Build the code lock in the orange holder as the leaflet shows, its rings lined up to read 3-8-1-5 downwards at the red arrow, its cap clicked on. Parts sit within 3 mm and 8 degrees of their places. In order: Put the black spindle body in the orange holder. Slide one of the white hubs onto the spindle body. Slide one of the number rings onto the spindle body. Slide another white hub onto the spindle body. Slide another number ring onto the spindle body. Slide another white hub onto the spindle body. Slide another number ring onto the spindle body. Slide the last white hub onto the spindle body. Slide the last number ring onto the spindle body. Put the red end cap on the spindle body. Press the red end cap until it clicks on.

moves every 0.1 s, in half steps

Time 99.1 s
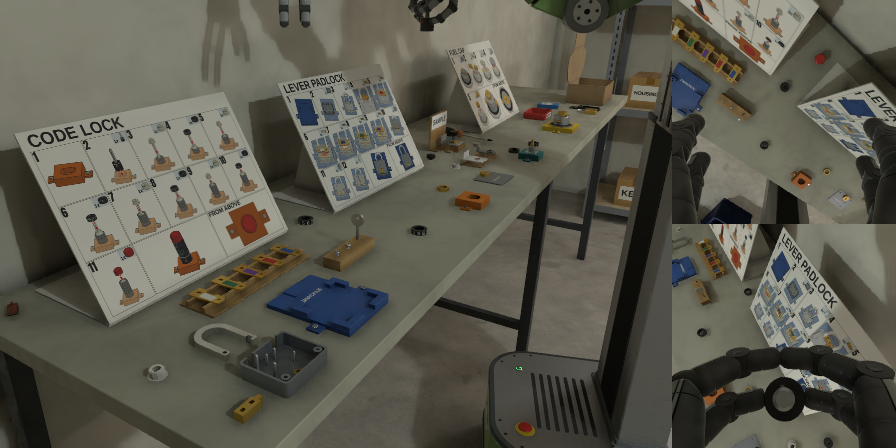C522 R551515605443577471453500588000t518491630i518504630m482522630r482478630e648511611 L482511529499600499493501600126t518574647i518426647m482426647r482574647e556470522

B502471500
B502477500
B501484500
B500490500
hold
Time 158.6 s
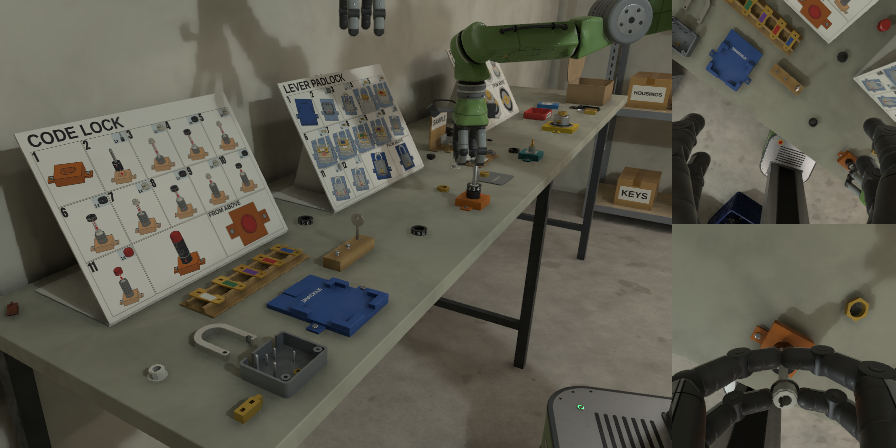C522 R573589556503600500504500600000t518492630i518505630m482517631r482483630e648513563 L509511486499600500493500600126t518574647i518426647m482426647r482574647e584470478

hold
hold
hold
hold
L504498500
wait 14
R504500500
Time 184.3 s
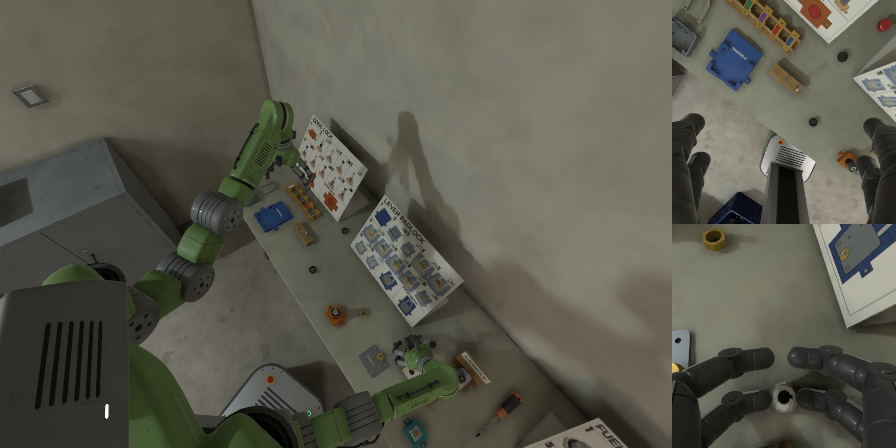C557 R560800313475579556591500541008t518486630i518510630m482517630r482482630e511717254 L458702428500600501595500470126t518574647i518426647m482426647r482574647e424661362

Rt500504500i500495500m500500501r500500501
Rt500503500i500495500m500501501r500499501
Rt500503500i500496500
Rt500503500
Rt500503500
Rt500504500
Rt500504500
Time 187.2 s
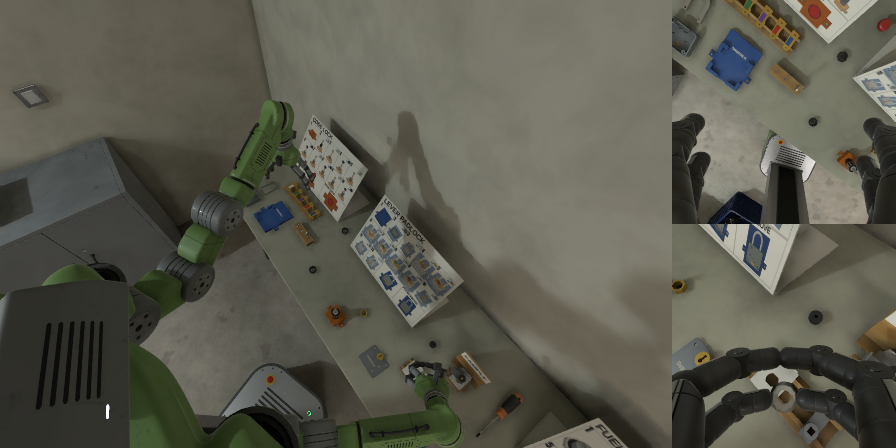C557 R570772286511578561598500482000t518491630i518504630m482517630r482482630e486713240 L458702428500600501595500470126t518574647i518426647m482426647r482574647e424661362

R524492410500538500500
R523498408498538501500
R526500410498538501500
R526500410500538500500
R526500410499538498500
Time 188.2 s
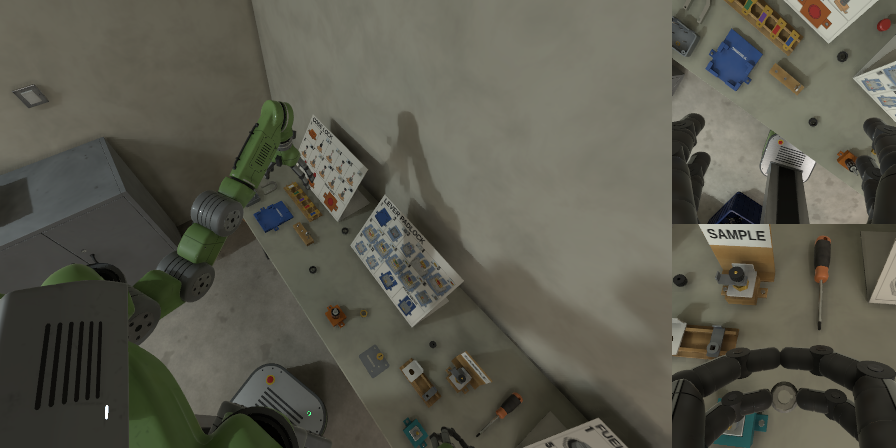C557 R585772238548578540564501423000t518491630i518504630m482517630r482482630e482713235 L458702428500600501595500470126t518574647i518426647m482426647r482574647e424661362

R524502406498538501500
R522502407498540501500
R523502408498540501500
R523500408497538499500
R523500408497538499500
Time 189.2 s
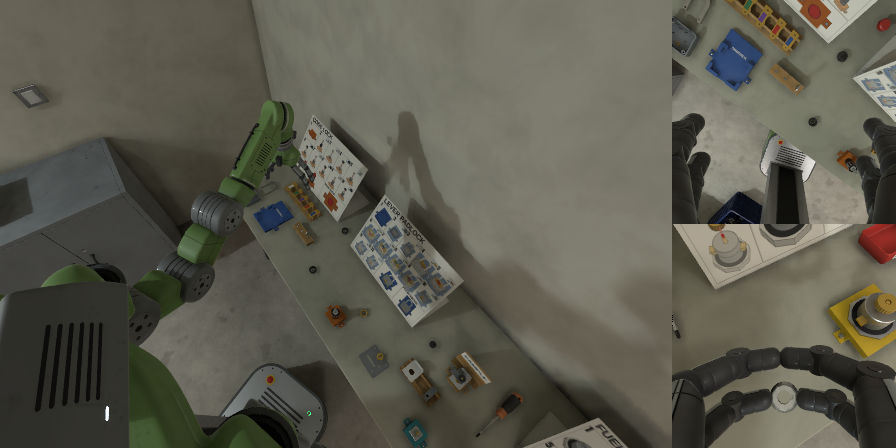C557 R596773195561579506509501400000t518491630i518504630m482517630r482482630e491713227 L458702428500600501595500470126t518574647i518426647m482426647r482574647e424661362

hold
hold
hold
hold
hold
B501502500
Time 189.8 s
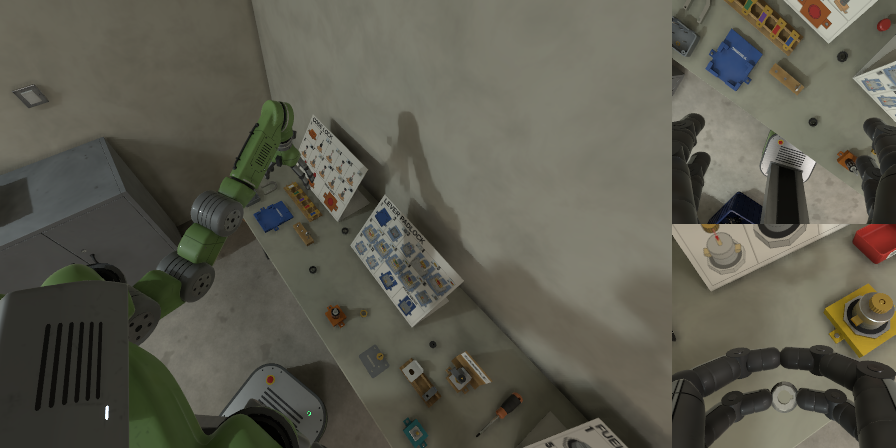C557 R597773194562579505508500400000t518491630i518504630m482517630r482482630e491713227 L458702428500600501595500470126t518574647i518426647m482426647r482574647e424661362

B503507500
B506513500
B509519500
B513525500
B515531500
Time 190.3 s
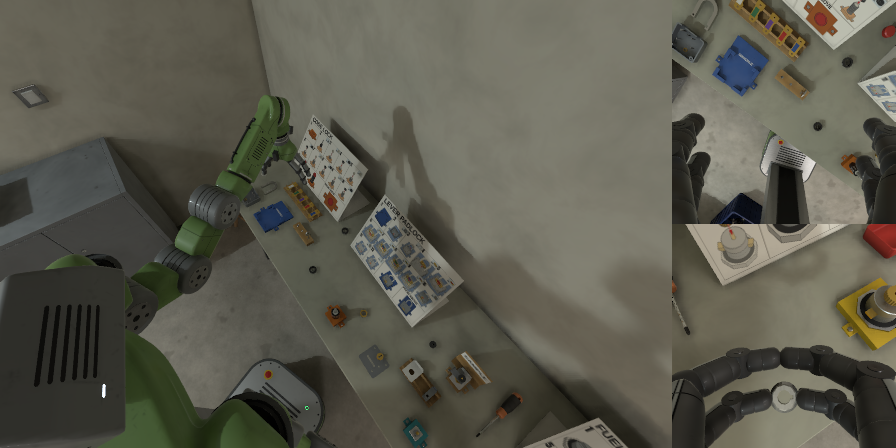C557 R593773201562579505508500400000t518491630i518504630m482517630r482482630e486713235 L454702435500600501595501470126t518574647i518426647m482426647r482574647e419661370

B518536500
B520541499
B523546499
B525550500
B527554500
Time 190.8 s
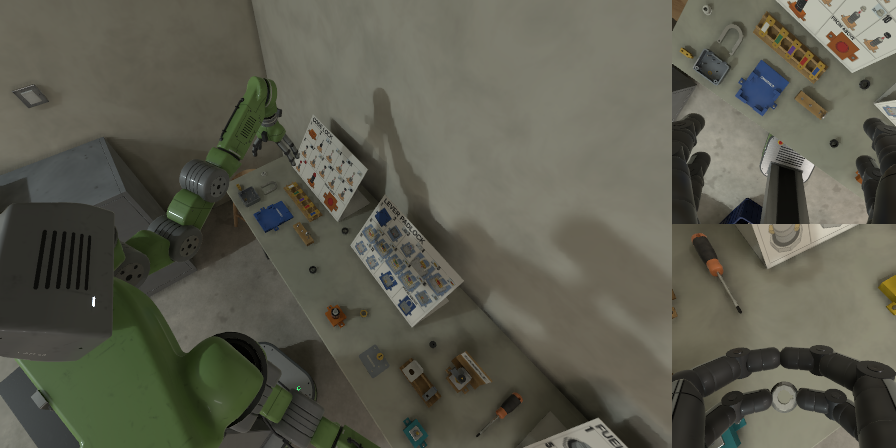C557 R581773224562579505508500400000t518491630i518504630m482517630r482482630e474713257 L443702458500600501595501470126t518574647i518426647m482426647r482574647e408661392

B528557500
B530560499
B531563499
B532565499
B532566500
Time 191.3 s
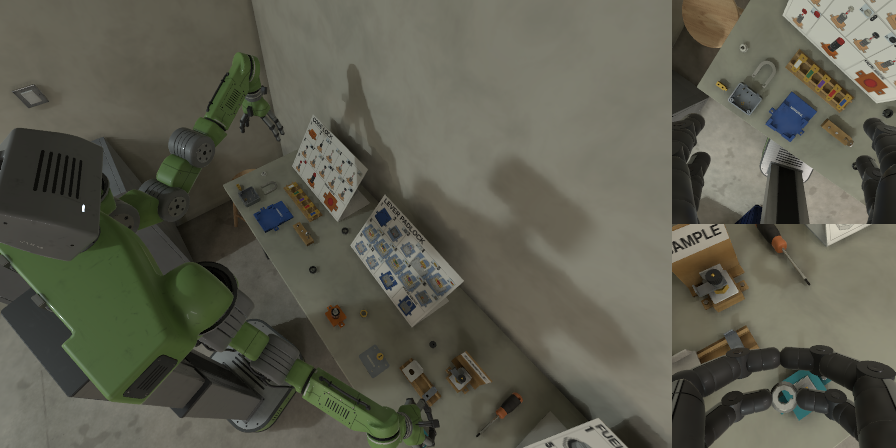C557 R563773256562579505508500400000t518491630i518504630m482517630r482482630e457713289 L426702490500600501595500469126t518574647i518426647m482426647r482574647e391661424

B533566500
B533566500
B533565499
B532565499
B531563499
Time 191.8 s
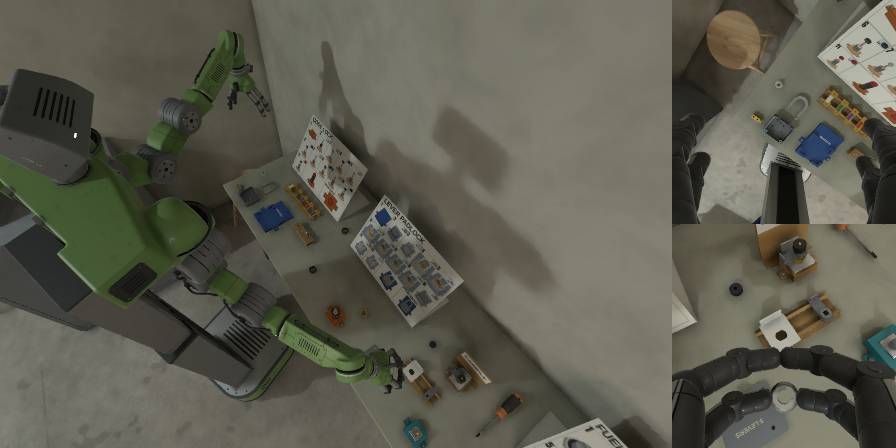C557 R545773290562579505507500400000t518491630i518504630m482517630r482482630e439713324 L408702525500600501595500469126t518574647i518426647m482426647r482574647e373661459

B530560500
B528557500
B526554500
B525551499
B523546499
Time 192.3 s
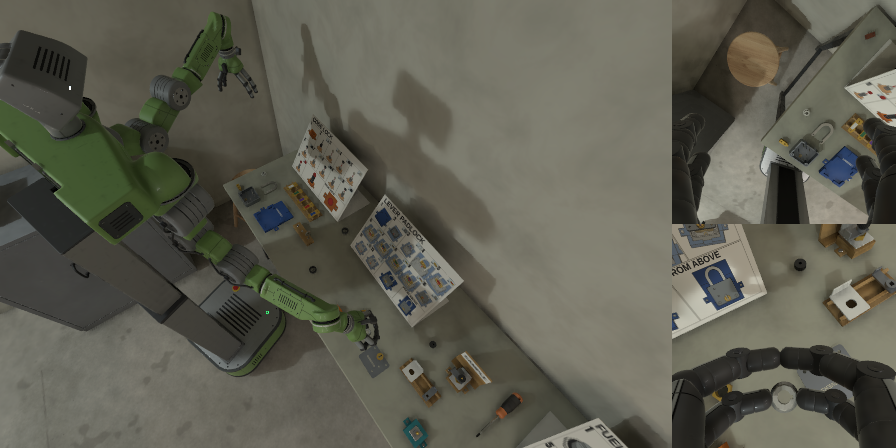C557 R530772317562579504507500400000t518491630i518504630m482517630r482482630e423713353 L393702552500600501595500469126t518574647i518426647m482426647r482574647e357661489

B521541500
B518536500
B515531500
B512525500
Rt500502499 B510519500
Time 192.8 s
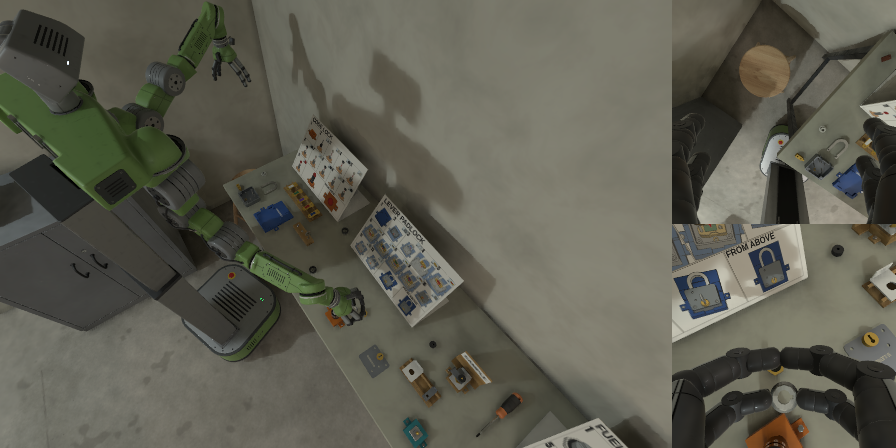C557 R519772338562578504507500400000t518491630i518504630m482517630r482482630e413713372 L382703574500600501595500469126t518574647i518426647m482426647r482574647e347661507

Ri500497498 B507513500
B503507500
hold
Ri500497499
hold
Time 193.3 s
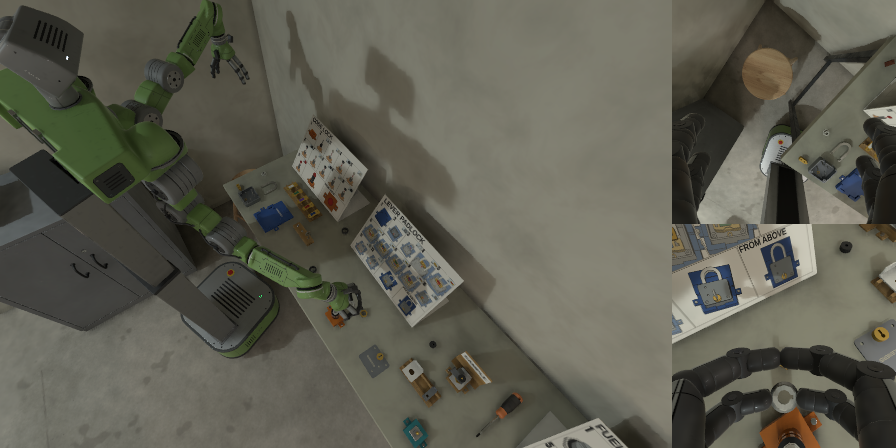C557 R517772342562579504507500400000t518491630i518504630m482517630r482482630e411713375 L380702577500600501595500469126t518574647i518426647m482426647r482574647e345661510

R499500498
hold
Rt500501499
hold
hold
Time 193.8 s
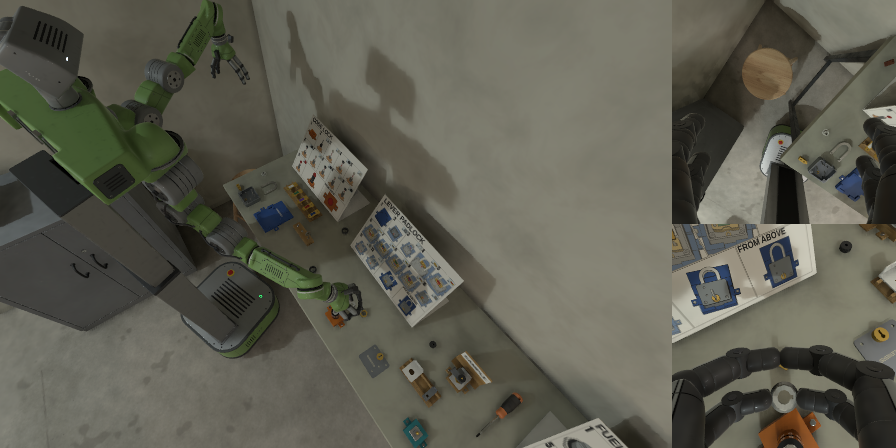C557 R517773341562579504507500400000t518491630i518504630m482517630r482482630e412713375 L381702577500600501595500469126t518574647i518426647m482426647r482574647e345661510

hold
hold
hold
R498500496500504500500
R497500493500510500500
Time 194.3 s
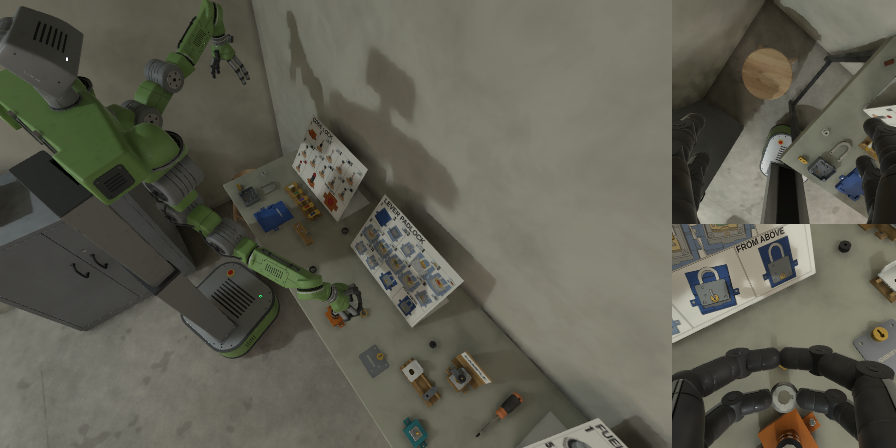C557 R517773341562579504506500400000t518491630i518504630m482517630r482482630e412713375 L381702576500600501595500469126t518574647i518426647m482426647r482574647e345661510

R496502484500520500500
R494506479500528500500
R488512481500534500500
R481514486499538498500
R475506493499538498500i500498498
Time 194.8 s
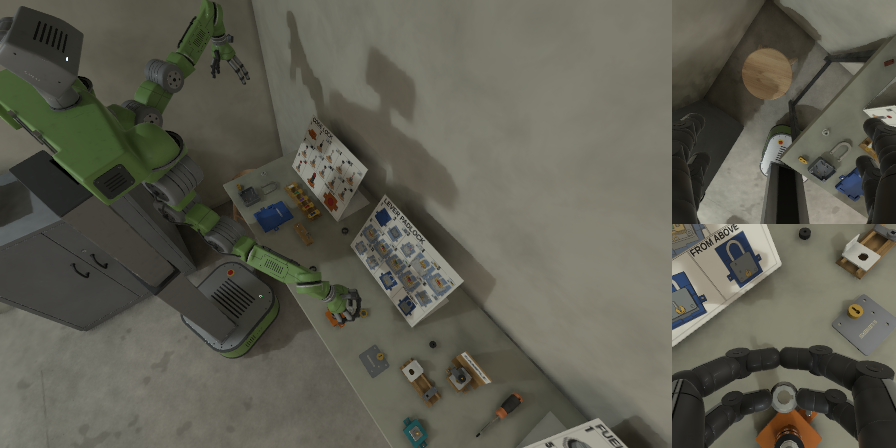C557 R516775337561579490484500401000t518491630i518504630m482517630r482482630e409713378 L381702576500600501595500469126t518574647i518426647m482426647r482574647e345661510

R470498500500538500500
R468492500500540500500
R469488498498540501500i500498499
R471486497498538501500
R471486497500538500500
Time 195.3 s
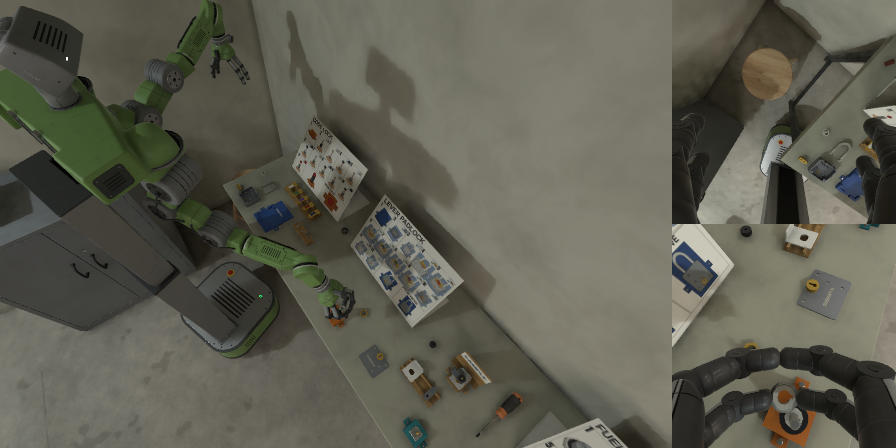C557 R507773335553578467447500415000t518491630i518504630m482517630r482482630e403712382 L381702576500600501595500469126t518574647i518426647m482426647r482574647e345661510

R470492500500538500500
R470496500500538500500
R476508499500536500500
R486516497500532500500
R493518499500520500500
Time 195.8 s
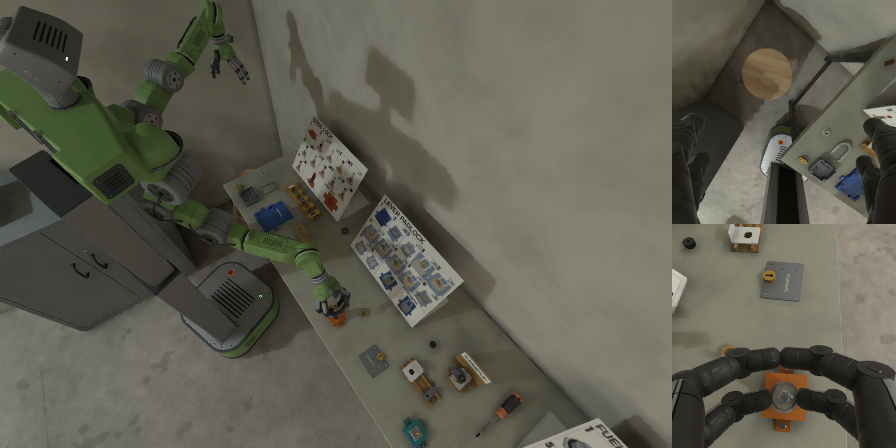C557 R500774335539578452422500437000t518491630i518504630m482517630r482482630e402712384 L380702576500600501595500469126t518574647i518426647m482426647r482574647e345661510

R497514499
R497508499501502502500
hold
R497498499
hold
hold
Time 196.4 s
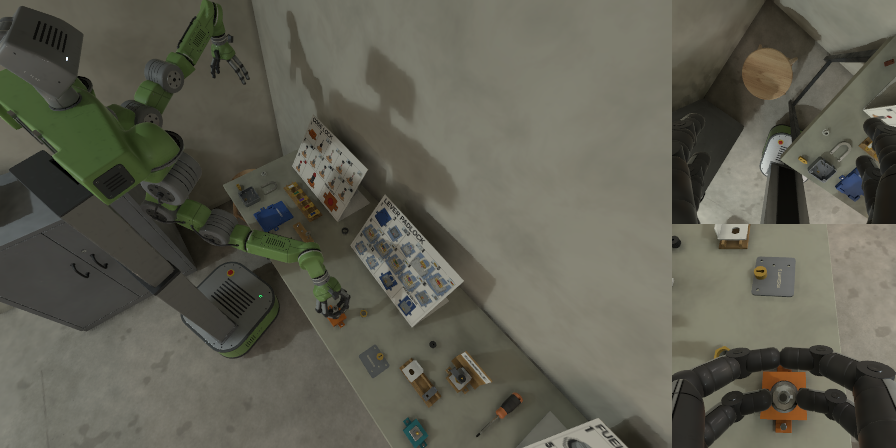C557 R500776335537579451420500440000t518491630i518504630m482517630r482482630e403713384 L381702576500600501595500469126t518574647i518426647m482426647r482574647e345661510

R497500499
R498502501500502500500
R498504501
R500506500
R499508498
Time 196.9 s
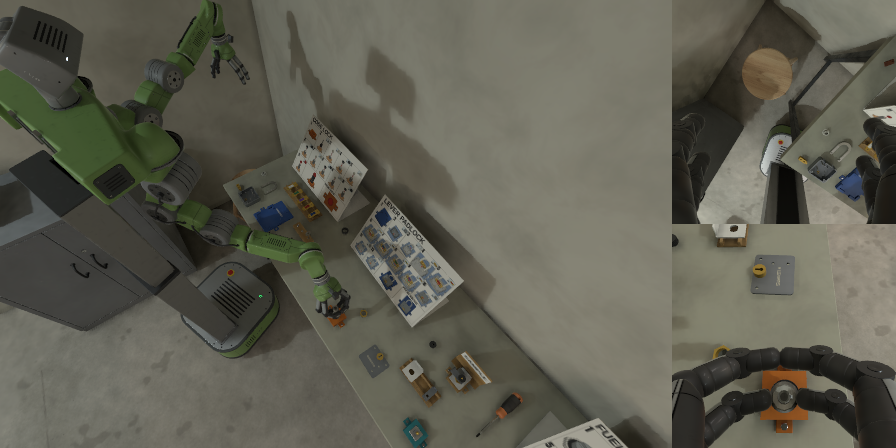C557 R500778335537579450420500441000t518491630i518504630m482517630r482482630e404713384 L381702576500600501595500469126t518574647i518426647m482426647r482574647e345661510

R497510499
R497512499
R497514499
R497520499
R497524499
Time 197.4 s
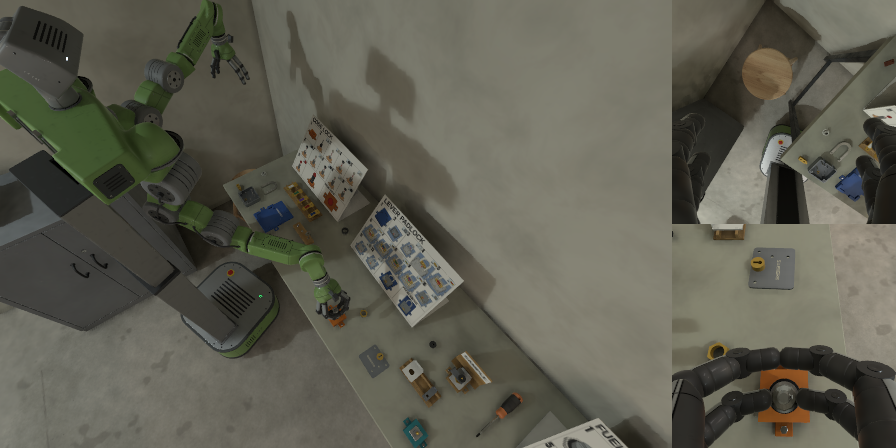C557 R500782335536579450420500441000t518491630i518504630m482517630r482482630e404714383 L381702576500600501595500469126t518574647i518426647m482426647r482574647e345661510

R497520499
R499514498
R497512499
R497508499
hold
